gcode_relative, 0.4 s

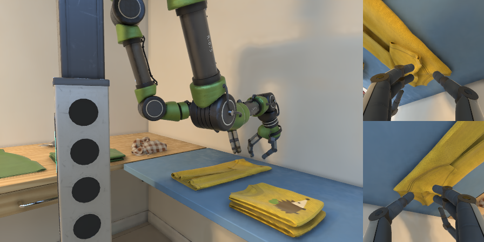R 585 5 879, -3 42 -91, -84 49 25, 36, tips 0 -27 145, 12 26 147, -12 26 146. L 576 127 872, 4 -38 -92, 70 67 -25, 36, tips 0 27 145, 12 -26 147, -12 -26 146. Base. Camera -178 -701 1133, 48 87 -12, 88 -48 2

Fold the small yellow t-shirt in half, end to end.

T1 G91 G1 X12.2 Y-0.5 Z-7.8 A-7.8 B-2.4 C13.9 S36.7
T2 G91 G1 X13.3 Y2.0 Z-6.1 A7.5 B-0.6 C-13.7 S36.5
